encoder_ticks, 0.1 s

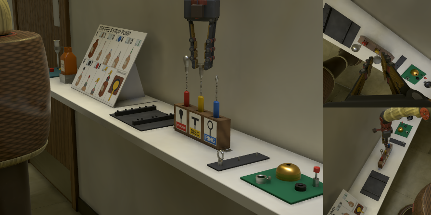R joints 45 25 33 81 0 41 114, 468 -438 233, 0 0 -100, 35 -94 0, 27. Torso joints 427. Camera -669 -1382 482, 69 67 -25, 70 -72 -1
2561,2335,2418,2965,2050,2518,3346,27,427

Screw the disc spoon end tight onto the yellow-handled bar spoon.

2561,2335,2417,2964,2050,2521,3350,38,427
